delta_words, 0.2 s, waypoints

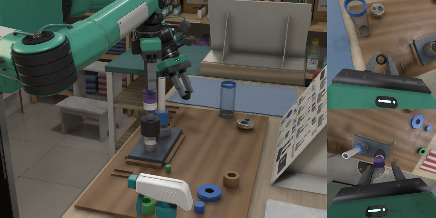R -31 381 1096, 3 100 0, 16 0 -99, 57. L 79 526 1408, 42 82 -40, -68 0 -73, 29. Base. Camera 619, 0 39 92, 100 -1 0

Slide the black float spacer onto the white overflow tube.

R left 1 down 5 near 49 tipaway 1 tipright 6 L left 17 up 48 near 45 cw 5 close 29 B501500500
